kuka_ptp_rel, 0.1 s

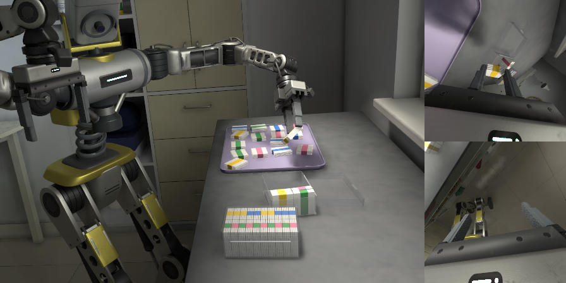R joints -6 113 33 114 -58 102 -144, 316 -342 308, 0 0 -100, 0 -100 0, 110. L joints 88 68 -92 95 -64 50 72, 523 263 144, 38 -57 -73, 69 -35 63, 38. Torso joints 368. Base. Camera 1012 -797 518, -56 76 -33, 82 57 -8

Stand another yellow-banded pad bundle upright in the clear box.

L: PTP_REL {A1 0.14, A2 -0.66, A3 0.24, A4 0.52, A5 -1.25, A6 -0.04, A7 -2.29}
L: GRIP(36.8)
